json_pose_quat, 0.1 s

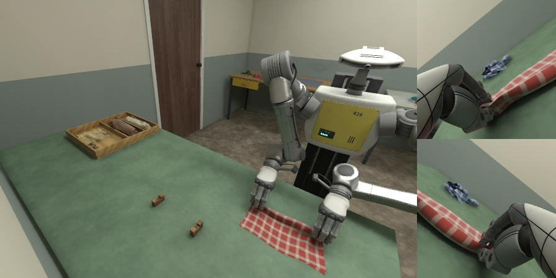R 626 -175 845, 47 0 -88, 88 1 47, 0, tips 18 48 131, 25 63 135, 6 64 135, -11 58 131. L 634 24 845, 47 -3 -88, -88 6 -47, 0, tips 19 -52 131, 24 -65 136, 6 -60 134, -12 -57 131. Base. Camera 1156 -72 1410, -72 -48 -50, -57 82 3
{"right": {"position": [0.626, -0.175, 0.845], "rotation": [0.172, 0.683, 0.689, 0.173], "gripper": 0.000, "thumb": [0.018, 0.048, 0.131], "index": [0.025, 0.063, 0.135], "middle": [0.006, 0.064, 0.135], "ring": [-0.011, 0.058, 0.131]}, "left": {"position": [0.634, 0.024, 0.845], "rotation": [0.165, -0.664, 0.707, -0.177], "gripper": 0.000, "thumb": [0.019, -0.052, 0.131], "index": [0.024, -0.065, 0.136], "middle": [0.006, -0.060, 0.134], "ring": [-0.012, -0.057, 0.131]}, "base": [0.000, 0.000, 0.000]}

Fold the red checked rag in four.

{"right": {"position": [0.627, -0.179, 0.844], "rotation": [0.175, 0.685, 0.687, 0.169], "thumb": [0.020, 0.070, 0.120], "index": [0.022, 0.046, 0.128], "middle": [0.006, 0.055, 0.131]}, "left": {"position": [0.634, 0.020, 0.846], "rotation": [0.165, -0.663, 0.708, -0.177], "thumb": [0.021, -0.071, 0.121], "index": [0.022, -0.045, 0.128], "middle": [0.006, -0.055, 0.131]}}
